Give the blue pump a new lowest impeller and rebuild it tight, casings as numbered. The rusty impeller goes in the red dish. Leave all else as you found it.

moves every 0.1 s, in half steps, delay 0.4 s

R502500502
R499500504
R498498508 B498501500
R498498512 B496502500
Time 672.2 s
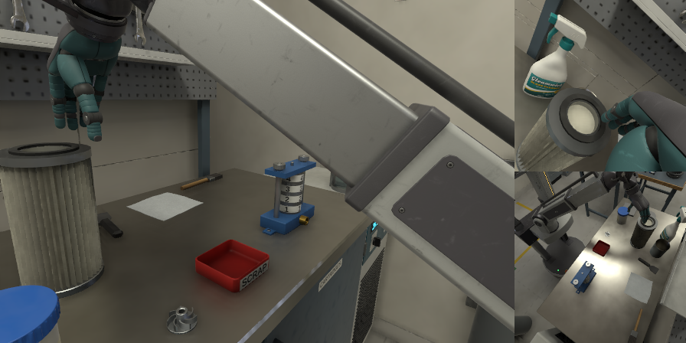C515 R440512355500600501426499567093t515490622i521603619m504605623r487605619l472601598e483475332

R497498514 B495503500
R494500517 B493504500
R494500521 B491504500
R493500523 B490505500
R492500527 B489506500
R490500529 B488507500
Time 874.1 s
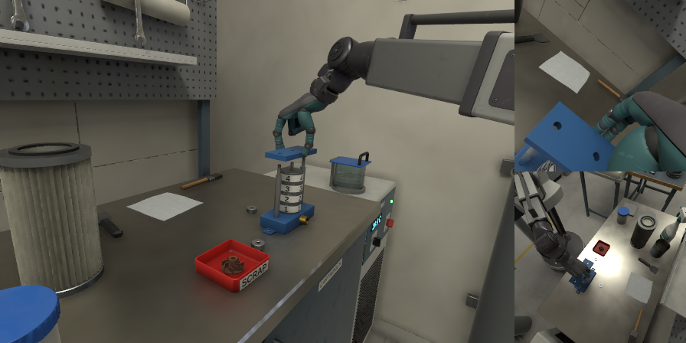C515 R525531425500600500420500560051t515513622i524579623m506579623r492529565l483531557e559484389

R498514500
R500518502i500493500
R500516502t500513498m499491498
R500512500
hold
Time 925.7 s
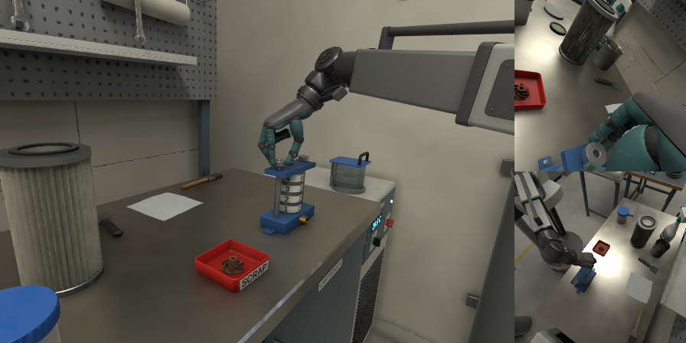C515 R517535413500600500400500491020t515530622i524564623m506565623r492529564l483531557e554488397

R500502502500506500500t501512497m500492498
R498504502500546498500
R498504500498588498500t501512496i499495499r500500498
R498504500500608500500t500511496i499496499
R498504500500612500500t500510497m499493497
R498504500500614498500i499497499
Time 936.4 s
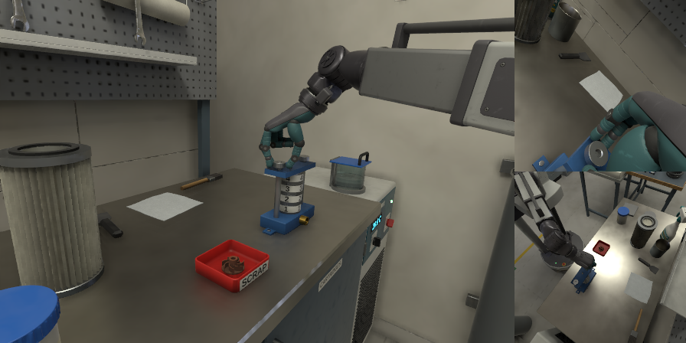C515 R517536413501600501401501516026t515527621i524569623m506568623r492531578l482532570e555488392

R500500500500502500500t501510497i499496499m500495498r500499496l502499496
R498502500500536500500t501515495i499492498m500492497r500499496
R498502500498580500500r500499496l502499496
R498500500498606500500t502517494i499492498m499491497r500499496l501499496
R496502499500612498500t503519493i499491498m499490496r500499496l501499496
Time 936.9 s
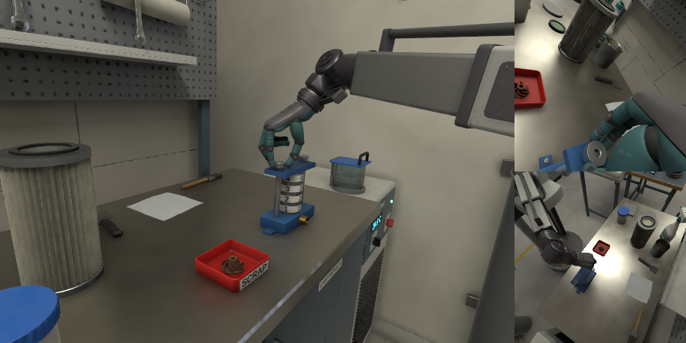C515 R517536413500600500400500492022t515530621i523567623m506566623r492531577l482532569e555488396

R498502500502612498500t504520492i499490498r500499496l501499496
R498502502502612498500r500499496l501500496
R496502501500612498500t504521492i498489497m500489496r500499496
R496502501500612498500r500499496
R497502504500614498500r500500496l500501498
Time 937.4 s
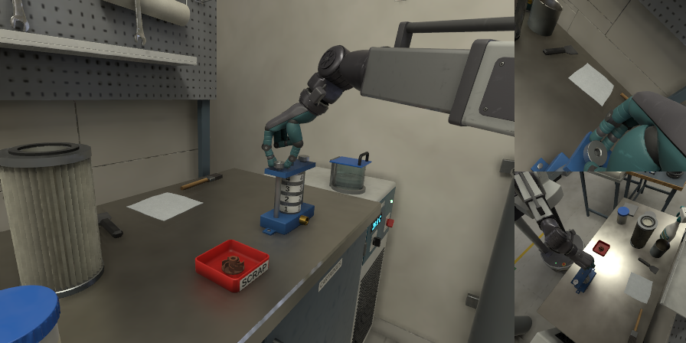C515 R517536413500600499425501566019t514531621i524565622m506565622r492529571l483530562e551488375

R497502504501614496500
R497502504501612496500
R497500504501612496500r500500497
R497500504498612498500
R497500504498610498500t502518493i499491498m500491497
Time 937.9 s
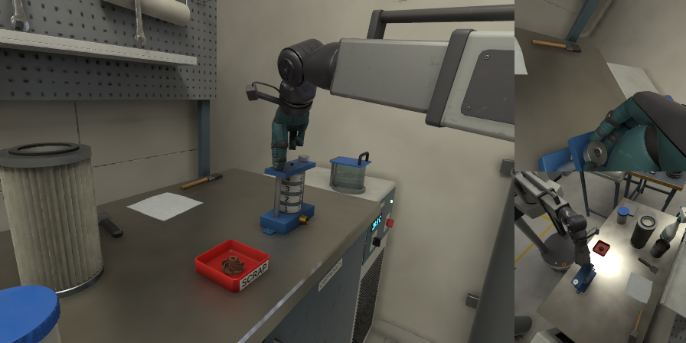C515 R516536413499600499517501598019t515531621i523565622m506564622r492528566l484531558e529488367

R499500504498574498500t501508498i500496500m500496499r499500500
R499500504498526498500t501500500i500501500m500500499r500500501
R500500502498468498500t501499500m500500499
R500502502498420500500
R500502500500396502500t501499500i500501500m500501500
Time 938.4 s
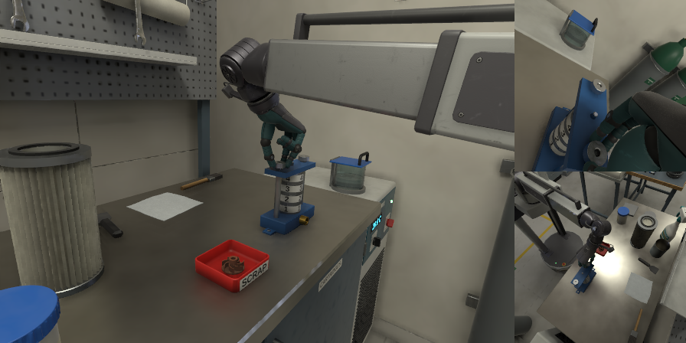C515 R516536413499600501592501540019t514531621i523565622m506565623r492528564l483531557e509488381

R500500500502390502500t500498500i500502500m500502500
R500500500502388500500t500493500i500506500m500506500r500500502l500500502
R500500500502388500500t500494500i500506500m500506500r499501506l499500506
R500500500500388502500l500499507
R500500500499388504500i500501500r499500505l499501508
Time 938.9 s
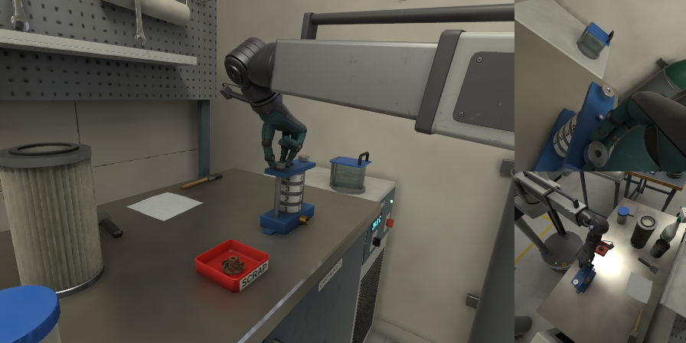C515 R516536413500600499559501581024t515528622i523567623m506567622r493528566l483531557e522488370

R502500500499390504500r500500504
R502498502501390504500t500501500i500501500r500502506l500502507
R502498502499388504500t500505500i500497500m501497500l500501505
R502500502499388504500i500494500m501493500
R499498504499388504500i500491500
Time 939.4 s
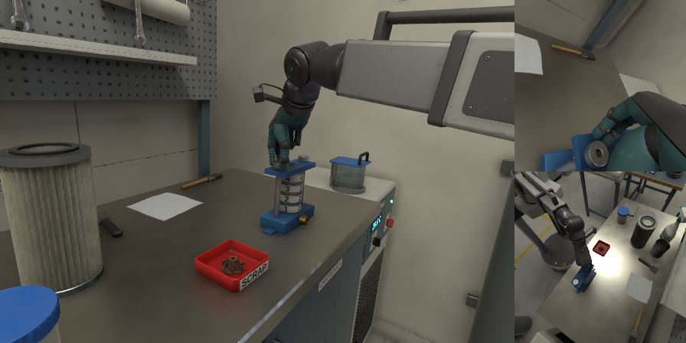C515 R516536413501600499461501592036t515522622i523573623m506573622r492529573l482531565e546488370

R499498504500390502500t500503500i500497500
R501498504498424502500t500503500i500497500m500496500
Rt500503500i500501500m500501500
R500500498496528501500t500499500m499500500
R498502498498578500500t501507498i500496499m499496499r500500498l501500499
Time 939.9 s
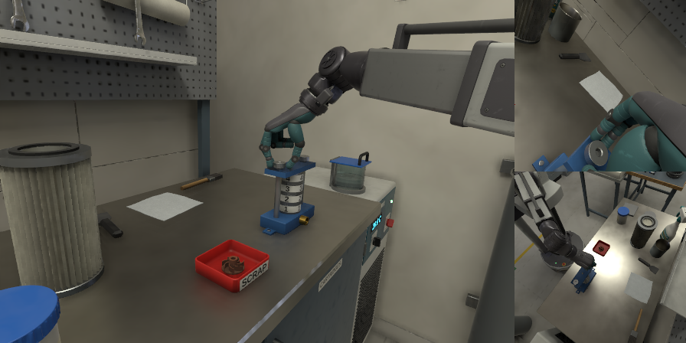C515 R517536413501600501401500516025t515527622i523567623m507567622r492531578l482532570e555488392

R498500498500606500500t502516494i499491498m499491497r500499496l501499496
R496500499500612498500t502522491i499488497m500488495l502499496
R496500499500614498500t503520492r500499496l502499496
R496500501500614500500t503520493i498489498m500489496r500499496l502500496
R496500501502614500500t504520492r500499496l501499496
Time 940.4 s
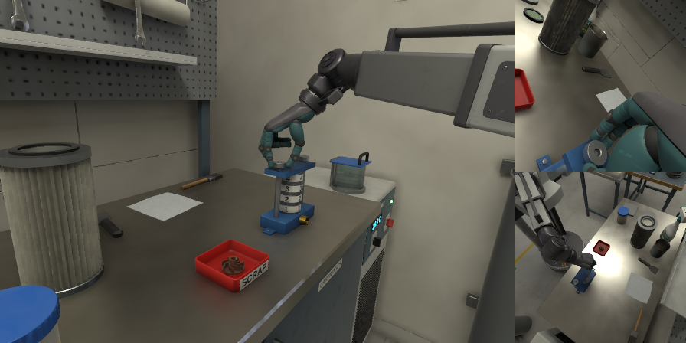C515 R517536413500600500404500529022t515530621i524567623m506566623r492531578l482532570e555488384

R496500501502614498500r500499496l501499496
R497500504500614498500r500499496l500499496
R497500504500614498500
R497500504501614496500r500499496
R497500504501614496500r500499496l500501498
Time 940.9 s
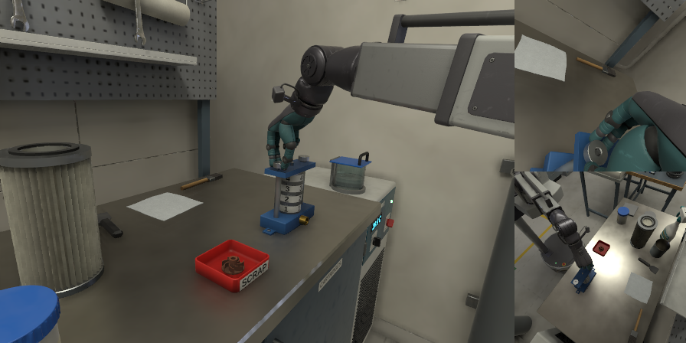C515 R517536413499600499475501597019t514531621i523565623m506565622r492530572l484530563e539488367

R497498504498614498500
R497498505498610498500t503517494i499491498m500492497r500500497
R499498504498574498500t501507498i500496499m500497499r500501500l500500501
R499498504498530498500t501500500i500501500m500500499r500500502
Rt501499500m500500499
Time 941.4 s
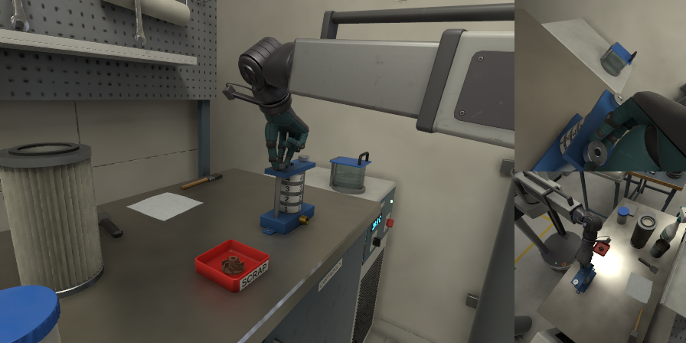C515 R516536413499600500571501571019t515531621i523565623m506564622r492528567l483530558e514488375

Ri499501500
Rt501500500i500501500m500501500
Rt501498500i500502500m500502500
Rt501494500i500506500m500506500r500501502l500500503
Rt502493500m500506500r499502506l500501507
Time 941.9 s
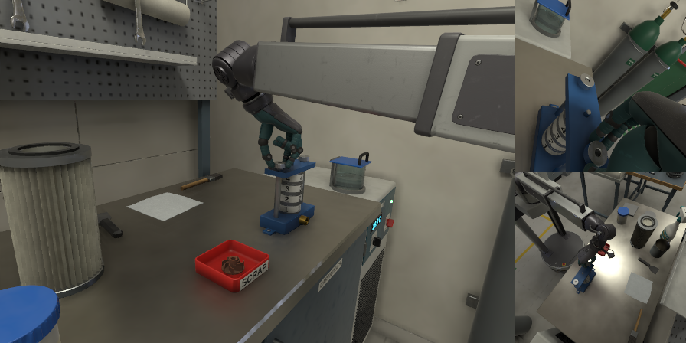C515 R516536414500600500594500534023t513528621i523567623m506566622r492528568l483530558e508488382

Rt501496500r499501504l500500506
R500500500500498500500r500501503l499501507
R500502500500468500500r500501503l499501506
R500502500500424500500m500500501r500501503
R500500498500396502500r500501503
R502498498502390502500l500501502
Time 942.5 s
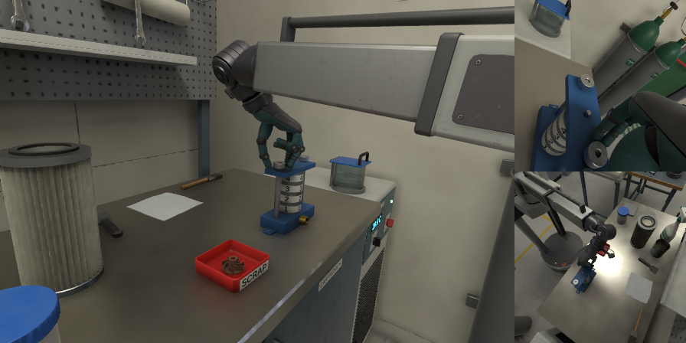C515 R516536414500600500594500535036t515522621i523573623m506573622r491530573l483531564e508488382

R502500500502388502500
R500500500502388502500
R500500500502388502500
R502498500502388502500
R502498500501388504500
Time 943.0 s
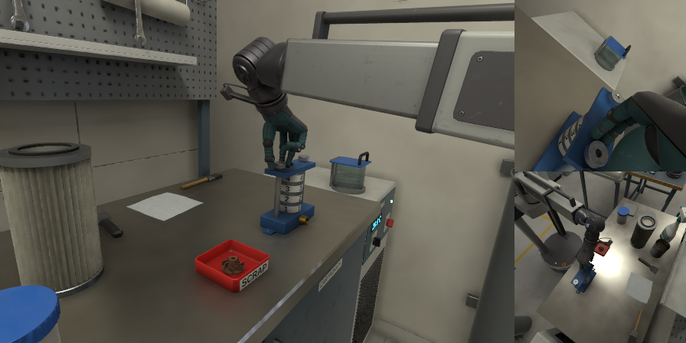C515 R516536413500600499544501590036t515522621i523573623m506573623r492531578l482532570e526488368

R502498500501388504500m500498500
R502498502501388504500t500503501i500496500m500495500
R500498502499388504500t500504501i500495500m500494500
R499498504500388502500t500504500i500495500m500494500
R501498504500388502500t500505500i500495500m500495500
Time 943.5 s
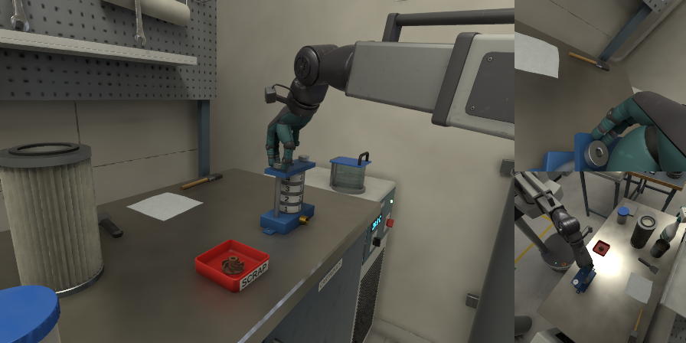C515 R517536413501600499446501584036t515522621i523573623m506573623r492531578l482532570e549488373

R502498502499418504500t500505500i500496500m500499500
R500498502497462504500
R500500500498522500500t500503498m500496498
R498500500498576498500t501511496i499494499m500491497r500499496l501499497
R498500498498604500500t501514495i499492498m500490496l502499496
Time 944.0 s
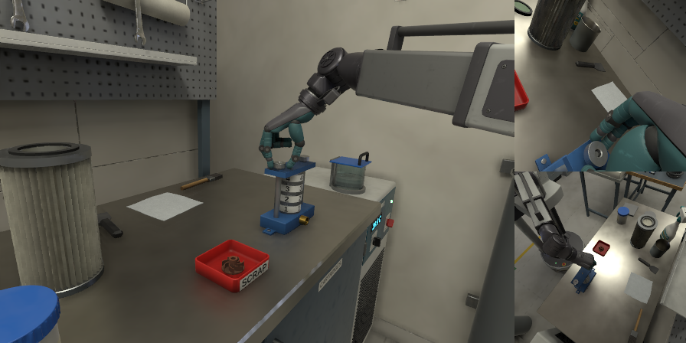C515 R517536413501600501400501500024t515527622i523567623m506567624r492531578l482532570e554488395

R498500500500612500500t502516495i499491498m499489496r500499496
R498500500502614498500t503519493i499490497m499487495r500499496l502500496
R498500500502614498500t503520492m499486495r500499496l501499496
R498500502500614498500r500499496l501499496
R498500502500614498500r500499496l501499496
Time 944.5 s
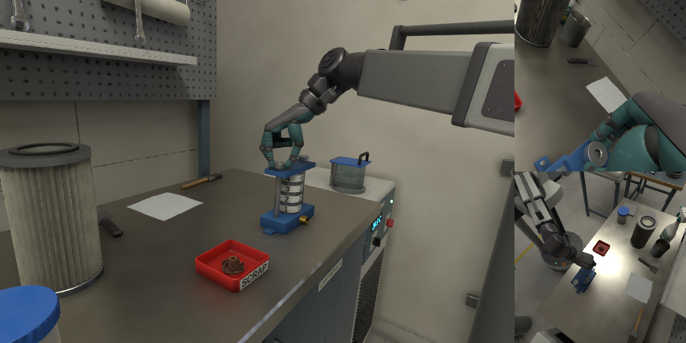C515 R517536413500600499411501546020t515530621i524564623m507566623r492530575l483531567e553488380

R498500502502614498500i498490497r500499496l501500497
R498500502502612498500m500487495r500499496l501500497
R498500502501612496500t502519493m500488495r500499496
R497500504499614496500
R497500504498614498500r499500497l500501499
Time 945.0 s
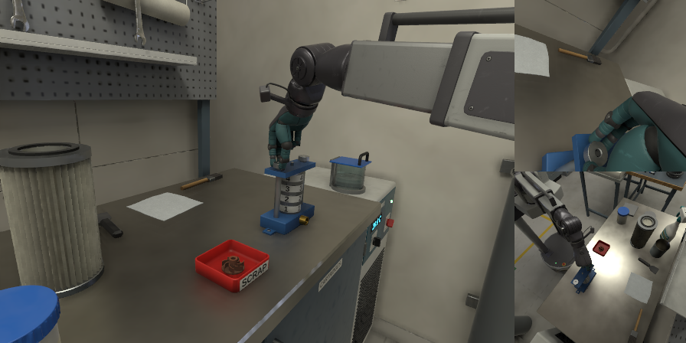C515 R516536413499600499494501600019t515531621i524564623m506565623r492529570l484530561e534488366

R500498502500612498500t502517494i499492498m499489496
R500498502498578498500t501508497i499496499m500495498r500500499
R498498502498532498500t501500500i500501500m501500500r501500501l500499501
R500500502498474500500t501499500m501500500
R500500500500424500500i500501500m500500499r500500501
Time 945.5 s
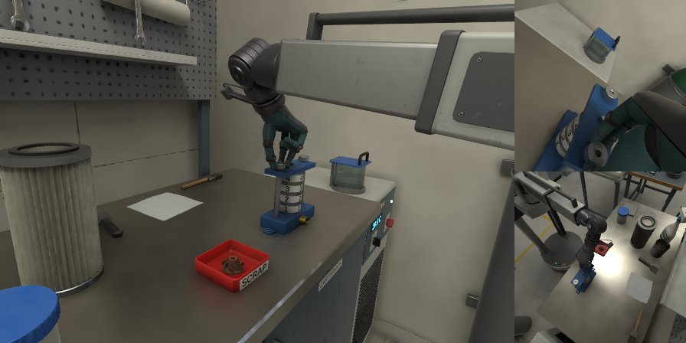C515 R516536414499600500583501556019t515530621i524564622m506565623r492528566l484530557e511488379

R500500500500398500500t500499500m499501500
R500500500500390500500t499498500i500502500m500502500l501500500
R500500500500388502500t499494500i500506500m500507500r500500502l500500502
R500500498502388502500i500508500r499500503l500501505
R500500500502388502500i500506500r499503506l499502507
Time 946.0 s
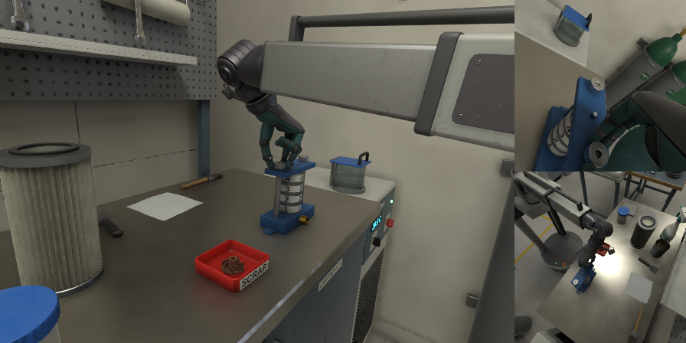C515 R516536413500600500576500565023t516528622i524566622m507567623r493528567l483530558e516488373

R502498500502388502500i500502500m500501500r499502506l499502508
R502498500501388504500r499502505l500501505
R502498502499388504500t500501500i500502500m500499500r500501505l500501506
R502498502499388504500t500505501i500498501m500496500r500501503
R501498504499388504500t500504500i500494500m500495500
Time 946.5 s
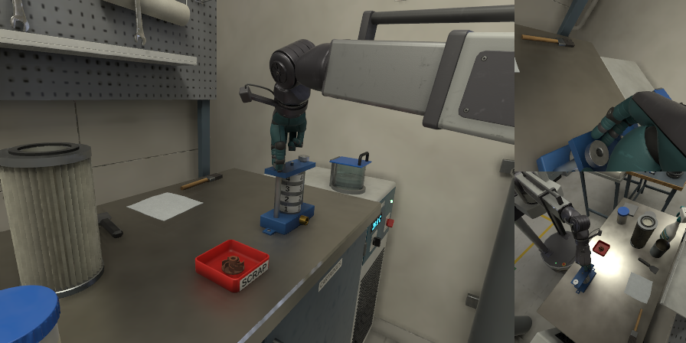C515 R516537413501600499483501599036t515523622i524574622m506574623r492529572l483531563e541488368

R501498504499388504500t500504500i500490500m500495500
R499498504499388504500t500505500i500494500m500495500
R499498504499420504500i500496500m500495500
R500498502498464502500t500502500i500499500m500499500
R500500500t500508497i499494499m500496498r500500498l500500499
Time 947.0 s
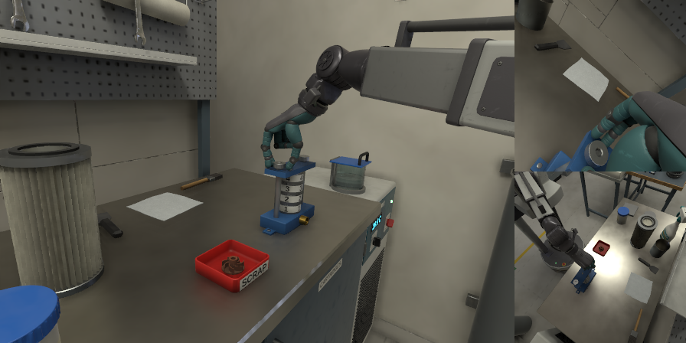C515 R517536413501600500407501537029t515526622i524570623m506570623r491531578l482532570e555488387

Rt501517493i498490497m499492496r500499496l501499497
R500500500500502500500t502520492i498488497m499490496l502499496
R500500500500532500500t502520492i498488497m500490496r500499496l502499496
R498500500500576500500i498487497m500490496r500499496l501499496
R498500500500604498500t503521492i498486497m500489496r500499496l501499496
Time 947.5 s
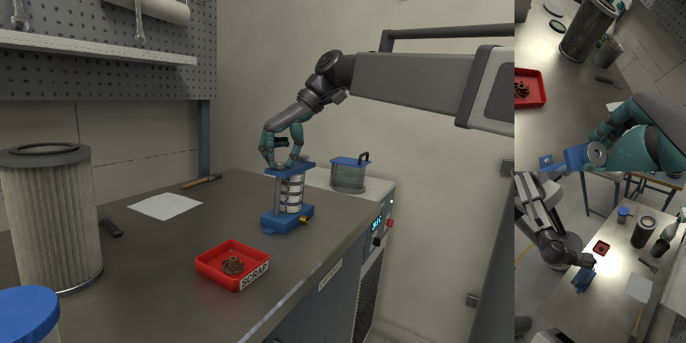C515 R517536413500600500400500492021t515530622i524566623m506566623r491531578l482532569e554488397

R498500500500612498500r500499496l501499496
R498502502500612500500r500499496l501500497
R498502502500612498500t504519493i498488497m500490497r500499496
R498502502500614498500t503517494i499489497m500492497r500499496l500500498
R498502502502614498500t503515495i499491498m500493498r500499496l500500498
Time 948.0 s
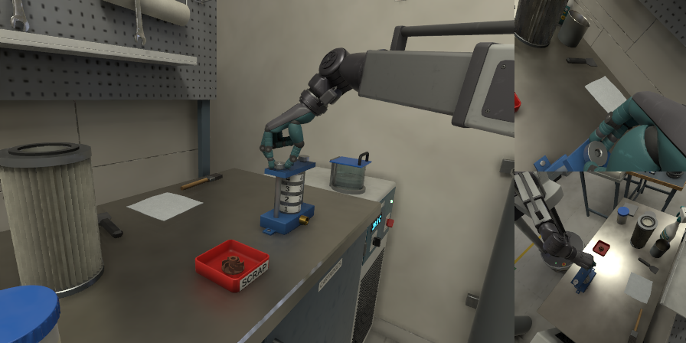C515 R517536413500600499412501547019t514531621i524565623m506565622r492530572l484530562e553488379

R498502502503612496500t503513496m499494498r500500496l500501499
R498502502501612496500i498492498l500501499
R497502504500612498500t503512496r500500497l500501499
R497500504498614498500m500495498r500500497
R497500504498614498500
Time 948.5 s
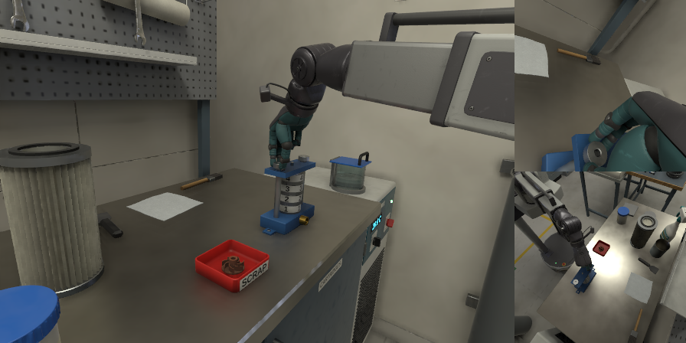C515 R516536413499600499495501600020t514530622i524565623m507565623r492528567l484530558e534488366

R497500504499610496500
R498500502499578496500t501506498i500497499m500498499r500500499
Rt501500500i500501500m499500500r500500501
R500500502498474500500t501499500m499500500
R500500502498424502500t501499500m500500499
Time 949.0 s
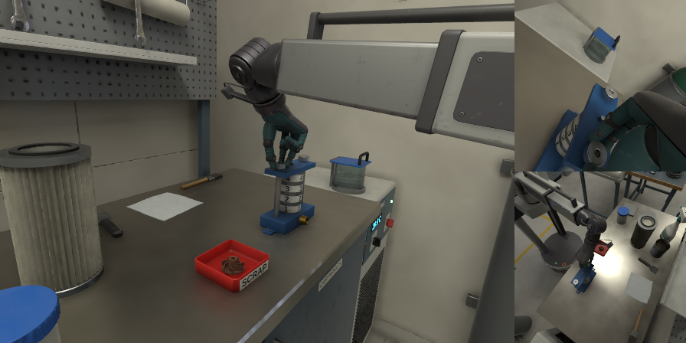C515 R516536414499600500583501556020t514530622i524565623m506565622r492528565l483531556e511488379

R500500500500396500500t501499500i500501500m501501500
R500500500502390500500t500498500i500502500m501502500
R500502498500388502500t500494500i500506500m500505500r500500502l500500502
R502500500500388502500t500493500i500506500m500506500r500500503l500499505
R502500500502388502500t500496500r499502506l499500507
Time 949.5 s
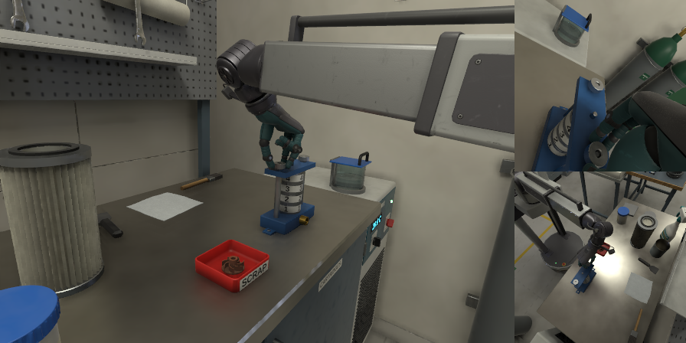C515 R516536414500600499576501565023t515528622i524566623m505567623r492528566l483531556e516488373

R500500500502388502500m501502500r499502506l499501510
R500498500501388504500r499501505
R502498502499390504500t500501500i500499500r500502506l500502507
R502498502499390504500t500505500i500496500m500496500r500501504
R502498502499388504500i500495500
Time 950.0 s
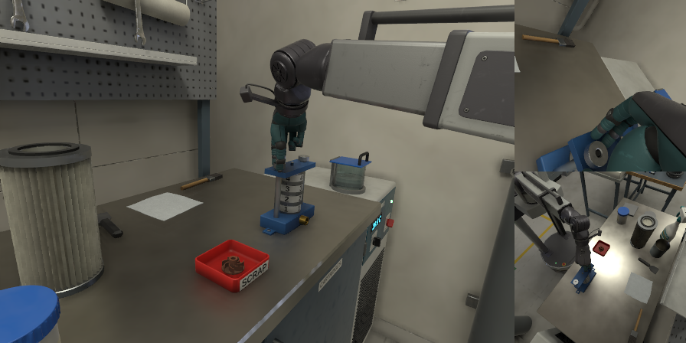C515 R516537413501600499483501598036t515522622i524573623m506573623r492529571l482530562e541489368

R502498502499388504500t500504500i500495500m500496500
R501498504499388504500t500504500i500495500m500496500
R499498504498418502500i500496500m500496500
R500500502498464502500t500503500m500501500
R500500500498522500500t500502499m500499499r500500499
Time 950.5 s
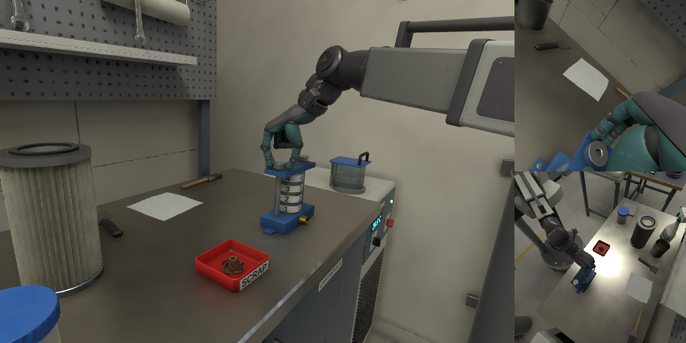C515 R517536413501600500407501537028t515526622i524569623m506569623r491531578l482532570e555488386

R498500500498576500500t501509497i499495499m500496498r500499496l501499498
R498502500498604500500t501512496i499493498m500493498l501499496
R498502500500612500500t502513496i498492498m500492498r500499496l502499496
R498500502500614498500t503515495i498491498m499491497r500499496l502500496
R498500502500614498500t503517494i498490498m499490497r500499496l502500496
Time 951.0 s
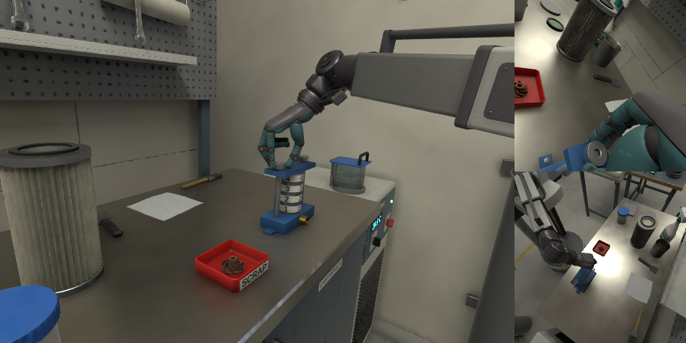C515 R517536413500600500400500508022t515529621i524566623m506568622r491531578l482532570e555488390

R498502502502612498500t503519493i498488497m499489496r500499496l501499496
R498502502502612498500t502520492r500499496l500499496
R498502502500614498500m500490496r500499496l500499496
R499500504500614498500r500499496
R499500504501614496500r500499496l501500498
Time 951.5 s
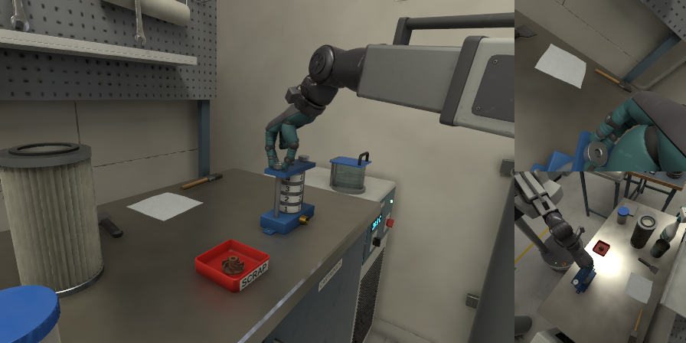C515 R517536413500600499455501589019t515531621i524564623m506566622r492530572l484531563e544489369

R499500504499614496500r500500496
R499500504498612498500
R500500502498610498500t502518493i499490497m500491497l500501500
R500500502498580498500t501508498i499496499m500496499r500500499
Rt501500500i500501500m500501500r500500501l500500501
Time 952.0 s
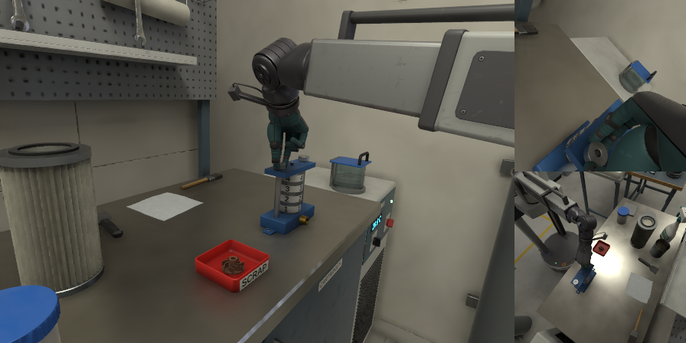C515 R516536413499600500553500585019t515531621i523564623m506566622r492528567l484530558e519488371

Rt501499500
Ri500501500
Rt501499500m500500499
Rt501498500i500502500m500502500
Rt501494500i499507500m500506500r500500501l500500502
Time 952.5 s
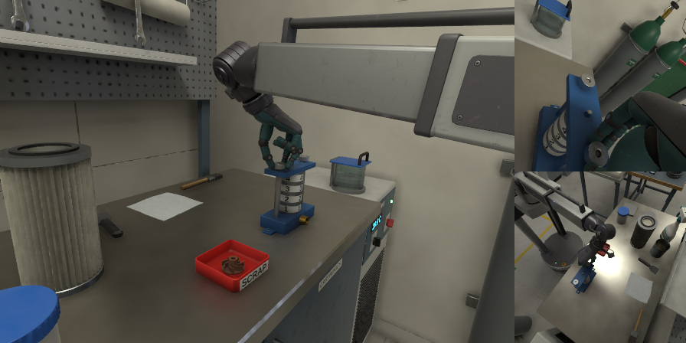C515 R516537414499600501594500534022t514529621i524565623m506568623r492528567l483531558e508488382

Rt500494500i499508500m500506500r500500503l499501505
Ri500505500m500504500r500500505l500500505
Rm500500501r499503506l500501509
R500500500500472500500r499502506l500501507
R500500500500428500500r499502505
R500500498500398500500
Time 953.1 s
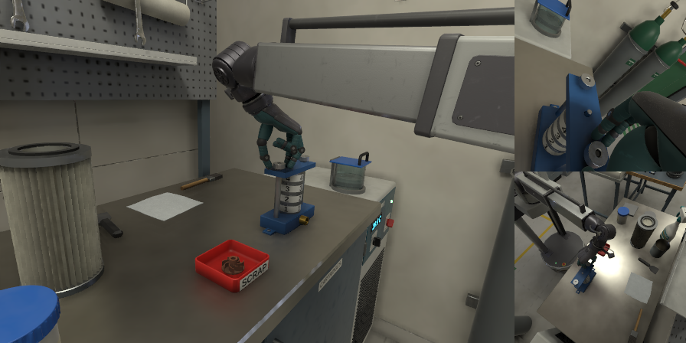C515 R516537414500600500594500535035t515523621i523573623m506574622r492528570l483531562e508488382

R502500498500390500500t500500501l500501502
R502500500502388502500l500501502
R500500500502388502500
R500500500502388502500
R500500500502388502500m501501500
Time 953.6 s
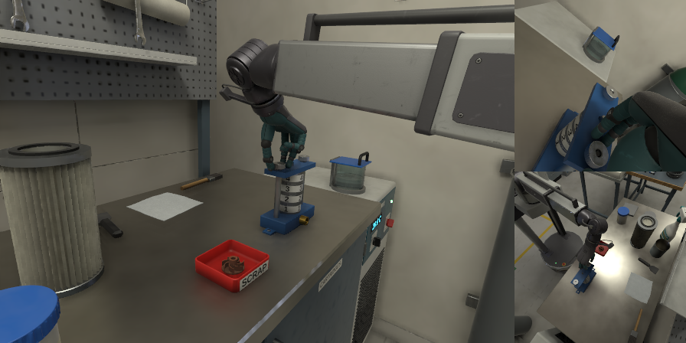C515 R516537413501600499554501584036t515522622i524573623m506573623r491531578l482532569e520488370

R502500502499388504500m501502500l500500501
R502498502499388504500t500501500m501500500
R500498502501386504500t500505500i500497500m500496500
R500498502501386504500t500506500i500496500
R501498504499388504500t500506500i500496500m499495500
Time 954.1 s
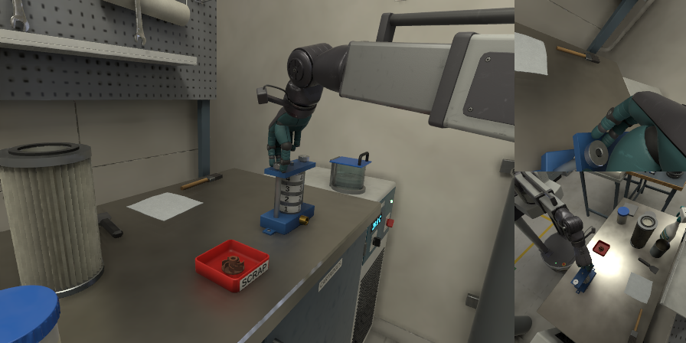C515 R517537413501600499456501590035t515522622i524573623m507572623r491531578l482532570e545489370

R501498504499388504500t500505500i500495500m500495500
R502498502499416504500i500496500m500496500
R500498502498458502500t500501499m500499500
R498500500498516500500t502520492i499492498m499491496r500500497l501500499
R498500500498572500500t503529487i498487496m499486494r500499496l501499496
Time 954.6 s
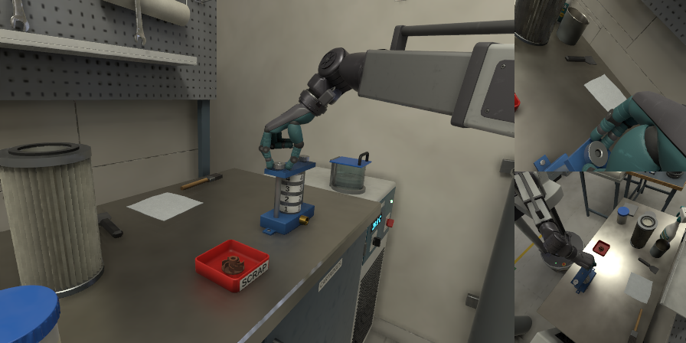C515 R517537413501600501400500509024t515529622i524568623m506567623r491531578l482532570e555489392

R498500498500602500500t503526489i498489497m500488495l502499496
R496500499500612498500t504526489i498487497m500487495r500499496l502499496
R496500499500614498500t505528487i498486496m500485494r500499496l502500496
R496500501502614498500t505529487r500499496l501499496
R496500501502614498500t505526489i498487497m499486495r500499496l501499496
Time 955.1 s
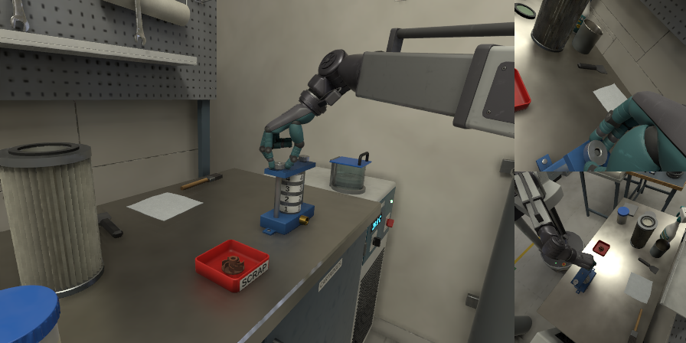C515 R517537413500600499406500535019t514531621i523566622m506565622r491530575l483531566e555489385

R496500501502612498500t505524490i499489497m499488495r500499496l500500497
R497500504502612498500t505521492i499491498m499490496r500499496
R497500504500614498500t504517494i499493498m500492497r500499496l500500498
R497500504500614498500t503514495i499494499m500494498r500500496l500500498
R497500505500614498500i499494499r500500496
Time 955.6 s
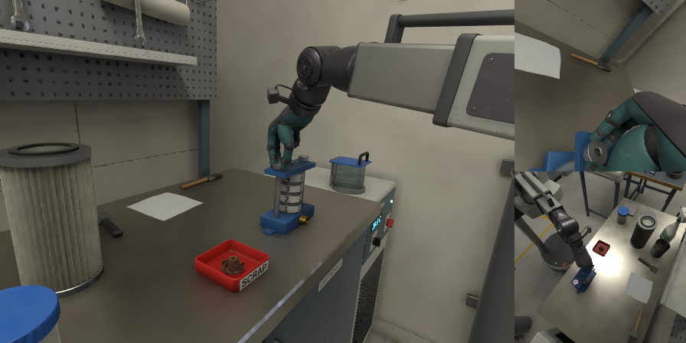C515 R517537413500600499481501598019t514531622i523565623m506565623r491529570l484530560e540489367

R497500505500614498500l500501499
R497500505499612496500r500500497
R499498504499584496500t502507498i500497499m500497499r500500499
Rt501500500i500501500m500499500r500500501l500499501
R500500502500480500500t501499500m500500499
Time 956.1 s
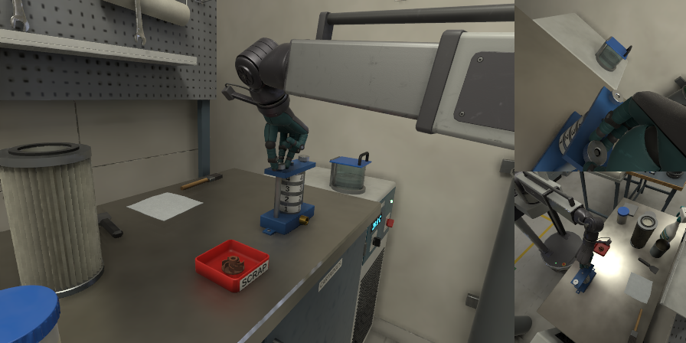C515 R516537413499600500575501566020t514531622i524566623m506565623r492528566l483531557e515488374

R500500502500428502500i500501500
R500500500500398502500t501499500i500501500m500501500
R500500500500390500500i500502500m500501500
R500500500502390500500t500494500i500505500m500505500r500500501l500500502
R500500500502388502500t500493500i500506500m500506500r500500503
